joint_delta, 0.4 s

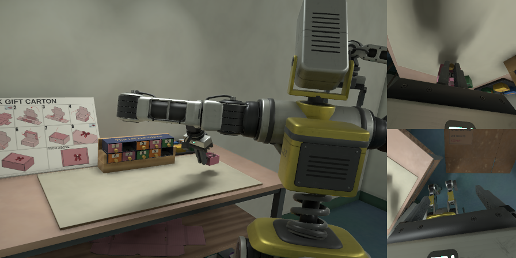R joints 147 46 -116 107 -49 96 -125, 352 -197 342, 0 0 -100, 0 -100 0, 110. L joints 82 86 -95 126 -99 56 2, 383 296 71, 32 -25 -92, 63 78 0, 12. Torso joints 370. Base. Camera -832 280 490, 97 5 -23, 7 -99 9

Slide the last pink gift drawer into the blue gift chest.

L476527518549320571964488 B500500500
